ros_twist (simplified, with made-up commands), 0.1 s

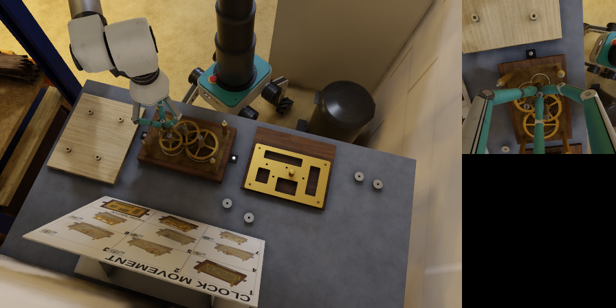R 527 218 81, 1 0 -100, -98 21 -1, 8, tips 0 -10 199, 10 5 199, -8 5 199. Base. Camera 719 621 872, -28 -25 -93, -67 75 0

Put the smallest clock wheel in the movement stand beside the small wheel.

twist: {linear: {x: 0.004, y: -0.001, z: -0.033}, angular: {x: 0.00, y: 0.00, z: 0.00}}
gripper: {position: 0.000}
thumb: {thumb_x: 0.000, thumb_y: 0.000, thumb_z: 0.000}
index: {index_x: 0.000, index_y: 0.000, index_z: 0.000}
middle: {middle_x: 0.000, middle_y: 0.000, middle_z: 0.000}
cmd_vel: {linear: {x: 0.000, y: 0.000}, angular: {z: 0.00}}
